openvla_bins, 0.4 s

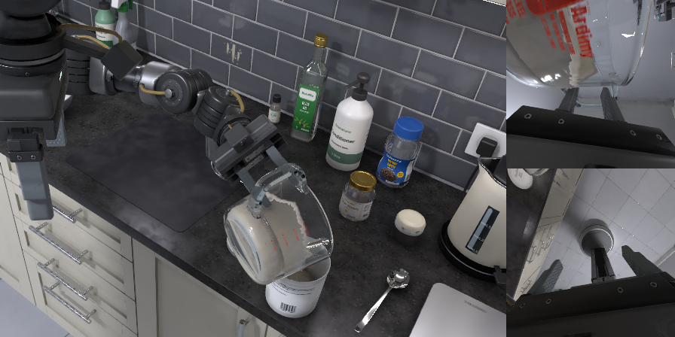R -210 0 526, -10 79 61, 18 61 -77, 110. L 35 28 744, 44 59 -67, 80 -61 -1, 40. Camera 1679, 10 -79 -61

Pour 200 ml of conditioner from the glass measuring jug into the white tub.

128 128 128 128 128 128 255 128 128 128 128 128 128 185
